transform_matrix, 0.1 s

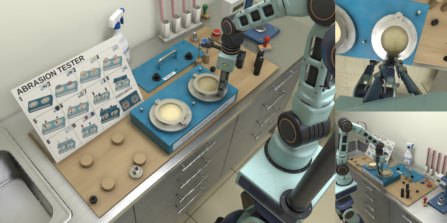R 365 -78 145, 0 0 -100, 41 -91 0, 22. Base. Camera -91 670 1002, 46 -46 -76, -70 -72 1
matrix: 0.911 0.412 -0.004 0.365 0.412 -0.911 0.002 -0.078 -0.003 -0.003 -1.000 0.145; gripper: 0.022
base: 0.000 0.000 0.000

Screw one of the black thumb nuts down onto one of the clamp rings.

matrix: 0.995 -0.098 -0.002 0.366 -0.098 -0.995 0.003 -0.078 -0.003 -0.003 -1.000 0.142; gripper: 0.000
